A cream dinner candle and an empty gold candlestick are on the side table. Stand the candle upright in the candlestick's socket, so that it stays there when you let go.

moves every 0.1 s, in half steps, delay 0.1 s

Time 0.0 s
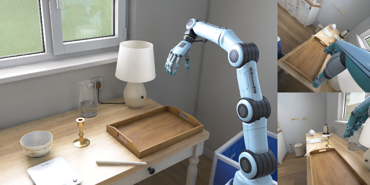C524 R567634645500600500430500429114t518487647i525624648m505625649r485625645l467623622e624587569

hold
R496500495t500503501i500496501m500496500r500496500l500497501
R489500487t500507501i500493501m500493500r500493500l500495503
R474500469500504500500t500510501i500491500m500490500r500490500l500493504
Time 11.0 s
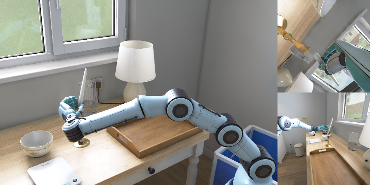C524 R434660571535496594407510535012t519541648i524573650m505569649r485565645l467566630e546625513

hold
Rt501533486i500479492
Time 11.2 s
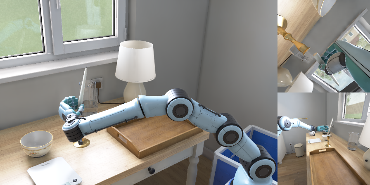C524 R434660571535497594407510535012t519541648i524572649m505568649r485565645l467567630e546625513

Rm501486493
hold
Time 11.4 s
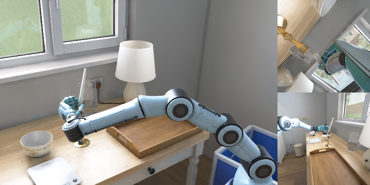C524 R434660571535497594407510535012t519541648i525572649m505568649r485565645l467568630e546625513

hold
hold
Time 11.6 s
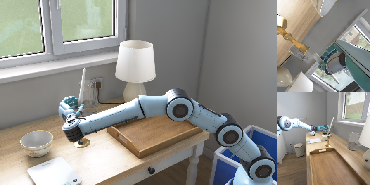C524 R434660571535497594407510535012t519540648i526572649m505569649r485565645l467568630e546625513

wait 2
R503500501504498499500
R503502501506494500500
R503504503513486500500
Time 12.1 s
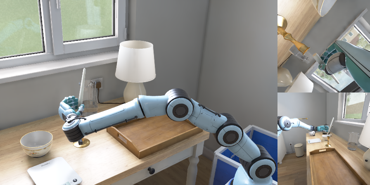C524 R434660571535496594407510535012t519540648i526572649m505569649r485565645l467568630e546625513

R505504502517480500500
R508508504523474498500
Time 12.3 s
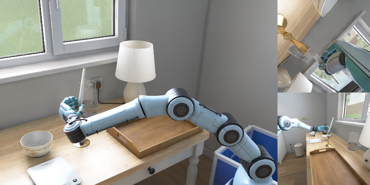C524 R434660571532494594406509533012t519540648i526572649m505569649r485565645l467568630e547624513

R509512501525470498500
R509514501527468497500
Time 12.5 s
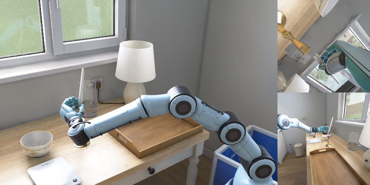C524 R434661571526488596404507527012t519540648i526572649m505569649r485565645l467568630e549622514

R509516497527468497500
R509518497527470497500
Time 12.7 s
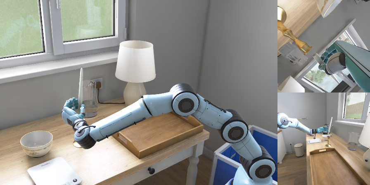C524 R434661571517481597402506519012t519540648i526572649m505569649r485565645l467568630e552619514

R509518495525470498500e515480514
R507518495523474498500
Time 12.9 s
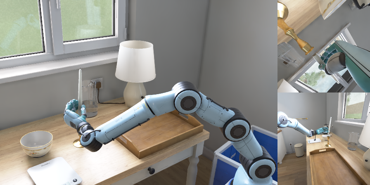C524 R434662571509473596401506511012t519540648i526572649m505569649r485565645l467568630e554618515

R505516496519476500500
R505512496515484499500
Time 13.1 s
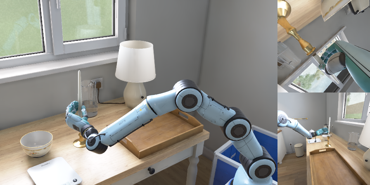C524 R435663571501467594400506503012t519540648i526572649m505569649r485565645l467568630e555616517

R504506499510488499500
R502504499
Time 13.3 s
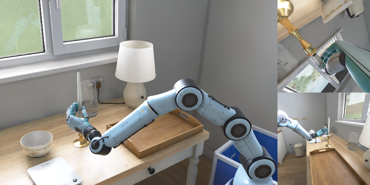C524 R435664570496463593400506498012t519540648i526572649m505569649r485565645l467568630e555616518

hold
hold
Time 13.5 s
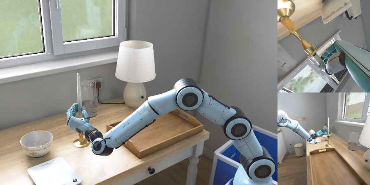C524 R435665570493461592400507495012t519540648i526572649m505569649r485565645l467568630e556615518

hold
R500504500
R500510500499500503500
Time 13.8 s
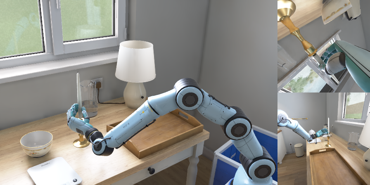C524 R435665570492460591400507495012t519540648i526572649m505569649r485565645l467568630e556615518

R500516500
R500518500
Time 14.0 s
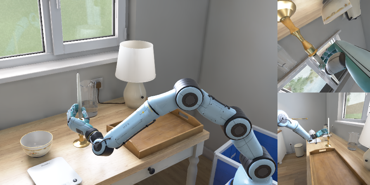C524 R435666570493460591400507495012t519540648i526572649m505569649r485565645l467568630e555616518

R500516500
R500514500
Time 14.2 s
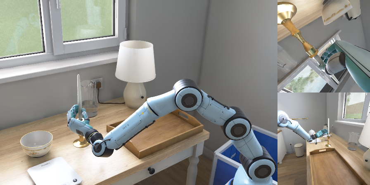C524 R435667570493461592400506495012t519540648i526572649m505569649r485565645l467568630e555617518

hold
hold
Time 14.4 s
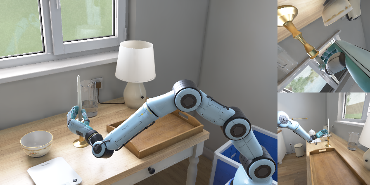C524 R435668570493461592400506495012t519540648i526572649m505569649r485565645l467568630e554617518

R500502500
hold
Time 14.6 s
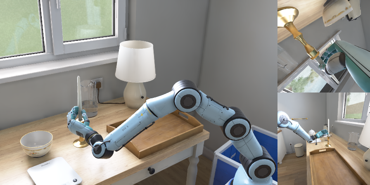C524 R435669570493461592400506495012t518540648i526572649m505569649r485565645l467568630e554617518

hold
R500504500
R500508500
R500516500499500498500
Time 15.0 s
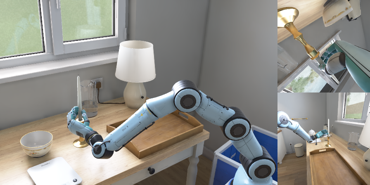C524 R435669570493461592400506495012t518540648i526572649m505569649r485565645l467568630e554618518

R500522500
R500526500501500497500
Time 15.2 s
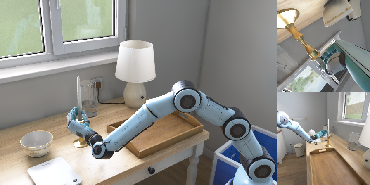C524 R435670570493461592400506495012t518540648i526572649m505569649r485565645l467568630e554618518

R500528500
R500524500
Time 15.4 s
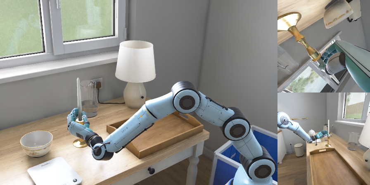C524 R435672570493461592400507495012t518540648i526572649m505569649r485565645l467568630e553619518

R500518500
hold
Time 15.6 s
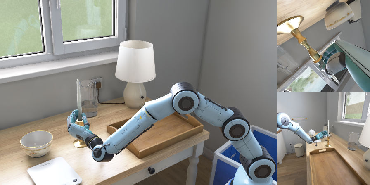C524 R435673570492460591400507495012t518540648i526572649m505569649r485565645l467568630e552620518

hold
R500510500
